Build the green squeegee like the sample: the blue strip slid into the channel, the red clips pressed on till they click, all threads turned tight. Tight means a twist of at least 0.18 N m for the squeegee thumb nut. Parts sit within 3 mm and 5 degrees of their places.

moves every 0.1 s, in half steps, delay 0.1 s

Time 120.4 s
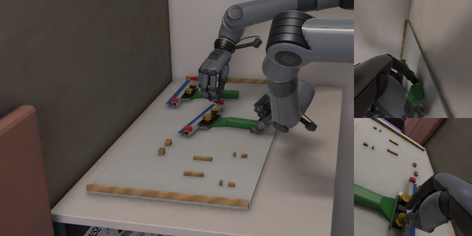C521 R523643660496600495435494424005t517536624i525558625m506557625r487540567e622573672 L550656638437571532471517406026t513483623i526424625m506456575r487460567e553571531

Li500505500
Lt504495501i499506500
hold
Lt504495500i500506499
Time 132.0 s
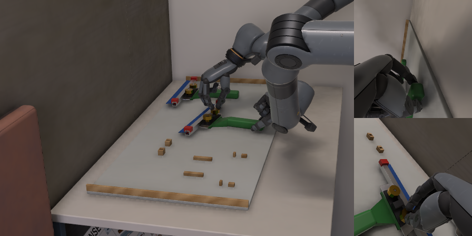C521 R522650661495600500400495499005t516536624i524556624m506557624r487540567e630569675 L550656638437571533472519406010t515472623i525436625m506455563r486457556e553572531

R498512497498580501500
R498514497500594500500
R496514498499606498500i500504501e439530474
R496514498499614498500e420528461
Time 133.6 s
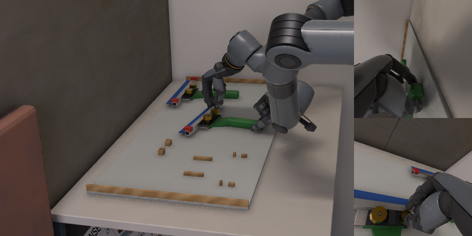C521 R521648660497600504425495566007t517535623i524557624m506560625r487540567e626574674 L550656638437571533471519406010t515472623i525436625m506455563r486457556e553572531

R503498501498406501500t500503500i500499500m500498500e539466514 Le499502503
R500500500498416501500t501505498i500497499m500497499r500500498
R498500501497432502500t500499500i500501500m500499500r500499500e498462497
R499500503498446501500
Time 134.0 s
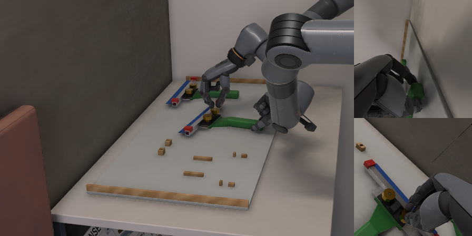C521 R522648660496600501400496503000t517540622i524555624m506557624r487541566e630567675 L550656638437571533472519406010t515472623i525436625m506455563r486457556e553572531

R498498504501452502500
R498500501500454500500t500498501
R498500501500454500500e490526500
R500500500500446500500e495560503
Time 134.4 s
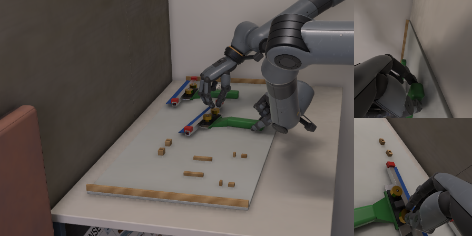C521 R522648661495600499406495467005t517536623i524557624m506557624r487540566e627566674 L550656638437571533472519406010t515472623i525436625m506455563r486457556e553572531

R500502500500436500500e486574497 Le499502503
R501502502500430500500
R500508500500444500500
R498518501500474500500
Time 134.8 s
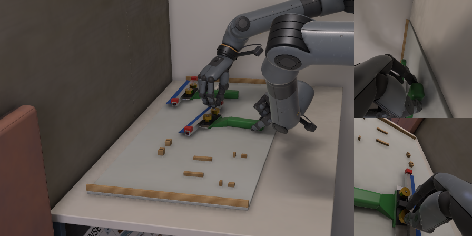C521 R522648660496600496431495428005t517536624i524557624m506557624r487540566e622579672 L550656638437571533472519406010t515472623i525436625m506455563r486457556e553572530

R498520501500510500500
R500512500502544499500
R501512502501564497500
R500512500499568498500e528450512
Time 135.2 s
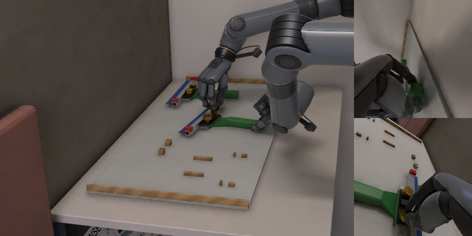C521 R522650660496600498421495439005t517536624i524557624m506558624r487540566e626576674 L550656638437571533472519406010t515472623i525436625m506455563r486457556e553572531

R500512500499560498500 Lt505473490
R500512500500552500500
R502512499500548500500i500501501e508482502
R501512497497548499500i500502501e509504503
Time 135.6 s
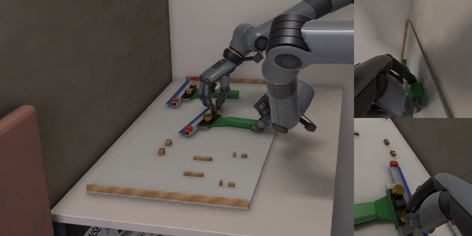C521 R522650661495600500402495479005t517536624i524557624m506557624r487540566e629567675 L550656638437571533472519406010t514472623i525435625m506455563r486457556e553572531

R501512497497552499500m500501501e511524505
R501514497499566498500
R499512498499578498500i500503501
R499514498500590500500
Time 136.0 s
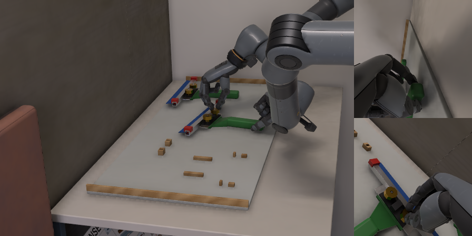C521 R522650660495600502403495524004t516536624i524556624m506557624r487540566e630573675 L550656638437571533472519406010t514472623i525436625m506455563r486457556e553572531

R497514499500604500500t501501500i500504501e443532476
R497514499499614498500e421532462
R496514501499616498500e415534451
R496514501499618498500i500499500e408538437
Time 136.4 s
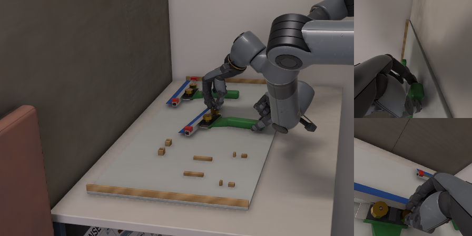C521 R522650661497600504449495586007t516535624i525559625m506557624r487540566e615580668 L550656638437571533472519406010t514472623i525435625m506455563r486457556e553572531

R496514501499616498500e407536425
R497514499502590499500t503503500m500503502
R496514498502544499500
hold
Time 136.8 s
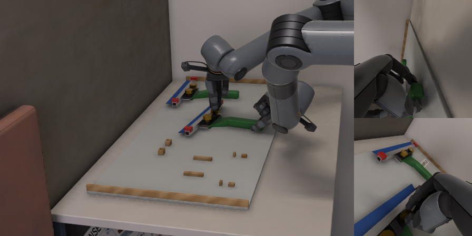C521 R522649661501600505519495598006t516536624i524558625m506557624r487540566e602585656 L550656638437571533472519406010t514472623i525435626m506455563r486457556e553572531

hold
R497504502t503500499i500501500m500504502
R496494501501492502500
R497492502501452502500t502499499m500504501
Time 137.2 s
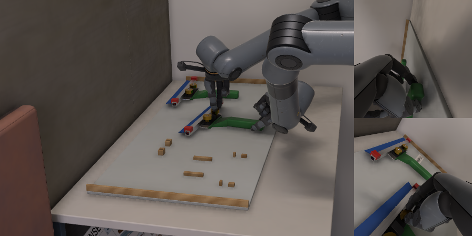C521 R522649660502600505521495598005t517536624i524558625m506558625r487540566e602585656 L550656638437571533472519406010t514472623i525436625m506455563r486457556e553572531

R498496501501408502500t500501500i500499500m500499500e570470563
R503500501499388503500t498500501m500497499
R502500499499382503500
R501500497499384503500m500498499e585466549
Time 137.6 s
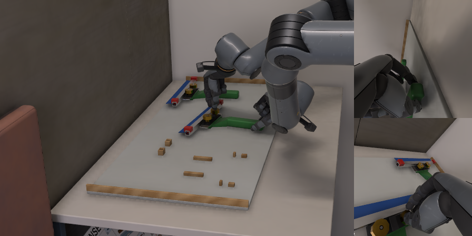C521 R521648660498600505454495588006t518536624i524558625m506559625r487540566e619579670 L550656638437571533472519406010t514472623i525436625m506455563r486457556e553572530

R502500499498386501500t499500500
R502498499498396501500
R503500501499410503500e534464511
R500500500499420503500
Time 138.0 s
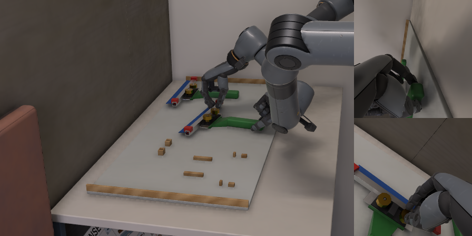C521 R522649660496600502404496527005t517536624i524558625m506558625r487540566e631572676 L550656638437571533472519406010t514472623i525436625m506455563r486457556e553572530

R498498501498436501500
R498500504498448501500
R498500504498452501500
R498500501500454500500
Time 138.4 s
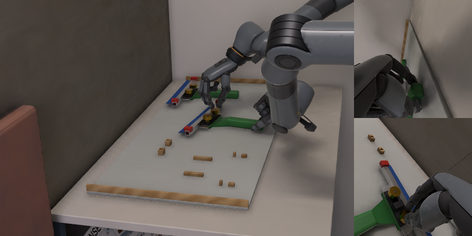C521 R522648661495600499402495480005t517536624i524558625m506558625r487540566e629566675 L550656638437571533472519406010t514472623i525436625m506455563r486457556e553572531

R498500501500450500500e487536499
R501502502502440499500e487560499
R501502502500432500500
R500502500498434501500
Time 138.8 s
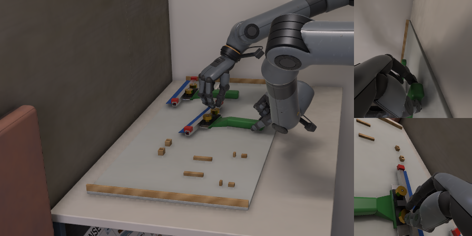C521 R522648661496600498415495448005t517536624i524558625m506558625r487540566e627573674 L550656638437571533472519406010t514472623i525436625m506455563r486457556e553572530

R499512498498458501500
R499520498500490500500
R498516501502528499500
R499512503501556497500e537464518
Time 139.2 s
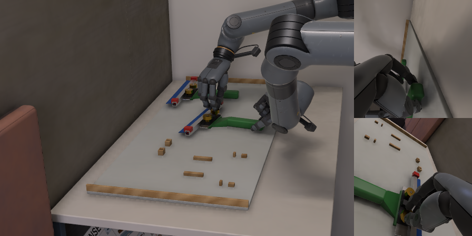C521 R522650660496600496432494427005t516536624i524557625m506558625r487540566e623578672 L550656638438571533472519406010t514472623i525436625m506455563r486457556e553572530

R499512503501568497500e532450514 Lt507472490i498529487
R499512503502564499500e523450509
R501512502500552500500t501500499i500500499e512462504
R501512502498546501500e508474502
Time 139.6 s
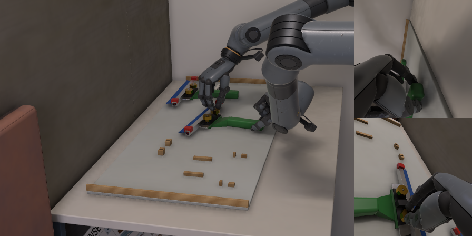C521 R522650660495600499406495465005t516536624i524557625m506558625r487540566e628568674 L550656638437571533472519406010t514472623i525435625m506455563r486457556e553572531

R500512500499544498500e506488501
R501512497499544498500i500502500e511512505
R501512497499554498500t501503499i500500501m500499500e512530506
R501512497497572499500t501508498i500498500m500497499r500501498e505538504
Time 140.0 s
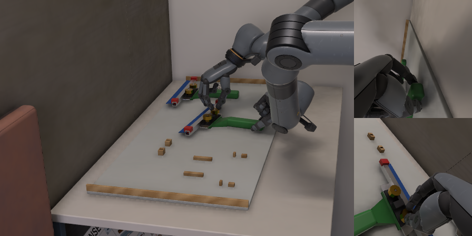C521 R522650660495600501400495499006t517535623i524558624m506557624r487540566e630569675 L550656638437571533472519406010t515472623i525436625m506455563r486457556e553572531

R501512497498584501500t501511497i500495498m500496498r500500497e486532497
R499512498500596500500i500496498
R494512499499608498500r500500497
R494512502499616498500m500499500r500500497e418534459
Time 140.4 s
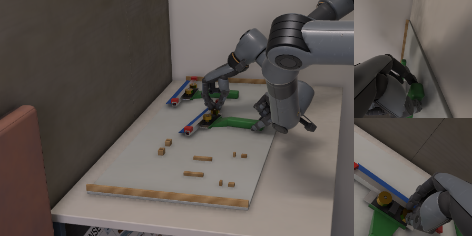C521 R522650660496600503421495561002t515537623i524558624m506554622r487540564e623576672 L550656638437571533472519406010t515472623i525436625m506455563r486457556e553572531

R494512502500616500500e413532448
R494512502502618499500r500500497e411534435
R495510503502614499500e409536424
R497502502502578499500t504507498i500497499m500501500r500500499e444520446
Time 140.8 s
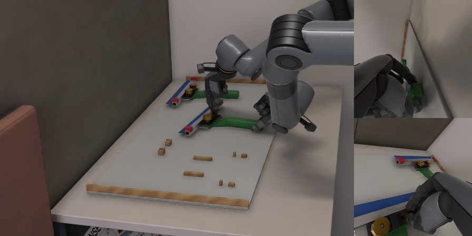C521 R522650660500600504497496600002t514537623i524558624m506553622r487540560e604583659 L550656638437571533472519406010t514472623i525436625m506455563r486457556e553572531

R497492502503528501500t503502500i500499500m500504502r500500504
R497490502503466501500t503498501i500501500m500506502r500499506
R497492502502414503500m500503502r500500507
R503500501499390503500t500498501i500500501e584466569
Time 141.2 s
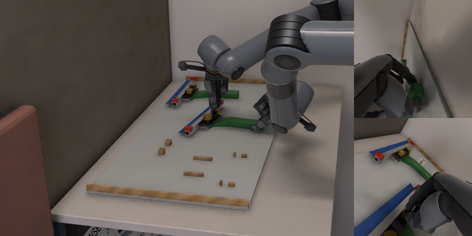C521 R521648660501600505499495600004t517537623i524558624m506557624r487539564e608581663 L550656638438571533471519406010t514472623i525436625m506455563r486457556e553572530

R502500499499384503500r500501502
R501500497499384503500i500499500
R503502498500384500500e582468538
R502500499499394503500
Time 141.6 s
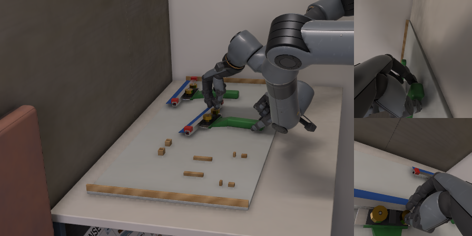C521 R522649660497600504423495564005t516536624i524557625m506557625r487540567e626574674 L550656638438571533471519406010t514472623i525436625m506455563r486457556e553572530

R500498500498408504500e538464513
R500500500498416501500
R500498500498432501500
R499500503498448501500
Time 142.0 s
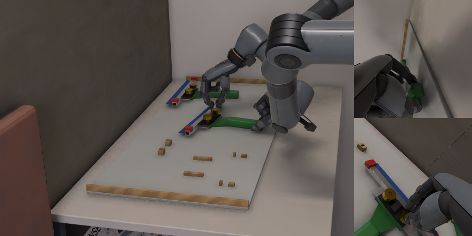C521 R522649660496600501400496501005t516536624i524558624m506557625r487540567e630567675 L550656638437571533472519406010t514472623i525436625m506455563r486457556e553572531

R498500504500454500500
R498500501500456500500
R500500500500454500500e493528500
R500502500500444500500e494560502
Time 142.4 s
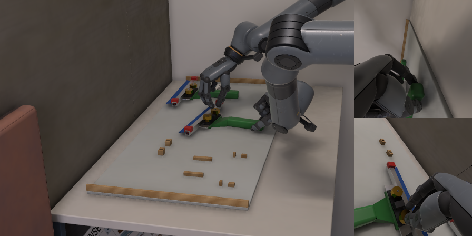C521 R522648661495600499406495467005t516536624i524558624m506557625r487540567e628566674 L550656638437571533472519406010t514472623i525436625m506455563r486457556e553572531

R498502501500434500500e484574494
R499500503500430500500
R500508500500448500500
R499518498500476500500
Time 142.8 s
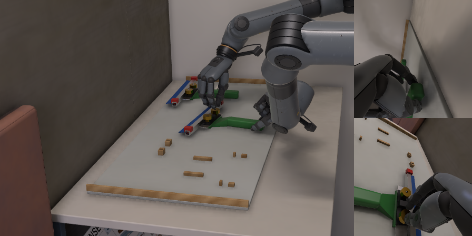C521 R522648661496600496432495427005t516536624i524558624m506557625r487540567e622579672 L550656638437571533471519406010t514472623i525436625m506455563r486457556e553572530

R500520500500512500500
R499514503502548499500
R499514503501566497500
R500512500499566498500t501499500e528450512 Le501498502
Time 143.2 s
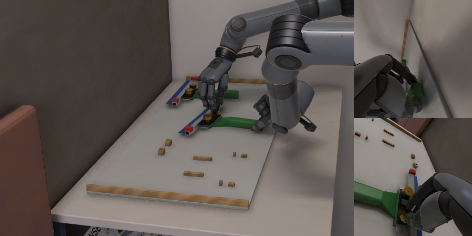C521 R522650661496600498420495441004t516536624i524557624m506557624r487540567e627576674 L550656638437571533472519406010t514472623i525436625m506455563r486457556e553572530

R500512500498558501500e513450505
R500512500498552501500m500501501
R502512499499548498500i500501501m500502501
R501512497499546498500
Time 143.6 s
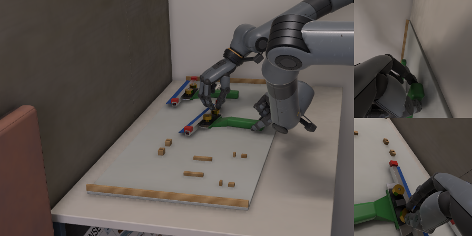C521 R522650661495600500402495479005t516536623i524558624m506556624r487540567e629568675 L550656638437571533472519406010t515472623i525436625m506455563r486457556e553572531

R502512496497552499500m500502501
R501512497497566499500
R499512496498578501500t502500500m500502501e491534497
R498512497500590500500e465530488
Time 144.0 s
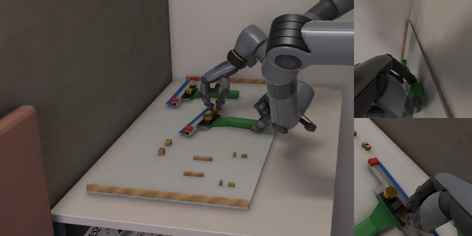C521 R522650661495600502403495524005t516536623i524558625m506557624r487540567e630574675 L550656638437571533472519406010t515472623i525436625m506455563r486457556e553572530

R496514498499604498500t502501500m500503501e445532477
R496514498497612499500e427532465
R496514498500618500500
R494514499502618499500m500503502
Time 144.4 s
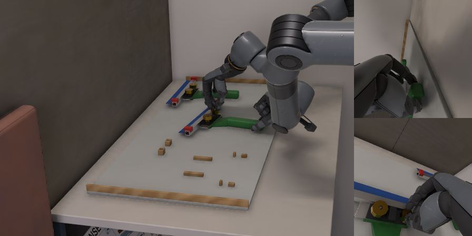C521 R522650661497600504449495586006t516535623i524558625m506557624r487540567e616580668 L550656638437571533472519406010t515472623i525436625m506455563r486457556e553572531

R493514500499618498500t503502500m500503502e406536424
R494514499500590500500
R494514499503542501500m500504503
Rt504502501
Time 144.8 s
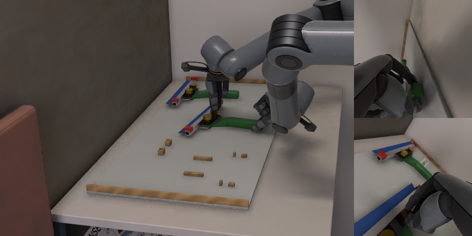C521 R522650661501600505516495599006t516535624i524558625m506557624r487540567e603585658 L550656638437571533472519406010t514472623i525436625m506455563r486457556e553572531

Rt504502500
hold
R494508502t504499500i500502500m500506503
R494498502
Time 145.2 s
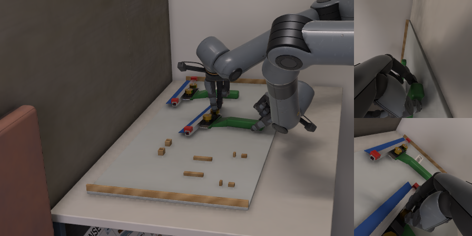C521 R522650660502600505521495598005t517536624i524558625m506557624r487540567e602585656 L550656638437571533472519406010t514472623i525436625m506455563r486457556e553572531

R495494503501474502500m500506502
R497494502499426503500t498499500
R501498502499394503500t497501500i500498500m500497499e576466569
R504500499499384503500m500495498
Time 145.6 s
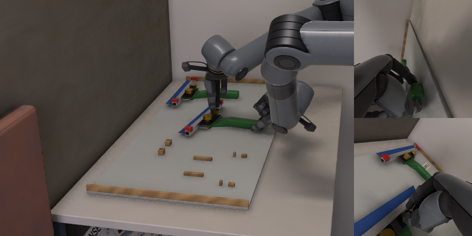C521 R521649660500600505485495599010t519535624i525560625m506563627r487540567e611581665 L550656638438571533471519406010t514472623i525436625m506455563r486457556e553572530

R501498497499384503500m500495498
R501500497501384502500e580468542
R502500499498392501500
R502498499497404502500
